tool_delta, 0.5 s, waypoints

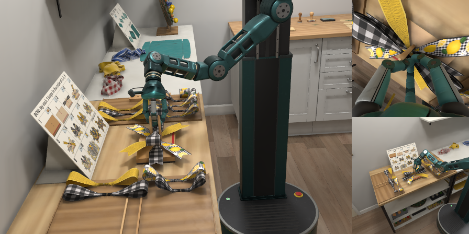R -126 675 1398, -2 95 -30, 0 30 95, 0, tips 0 1 147, 10 6 154, -11 7 153. Base. Camera 1633, -3 42 90, 100 7 0

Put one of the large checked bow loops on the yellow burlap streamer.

R500509528500500500519t500510493i472484477m528483478 B500500500
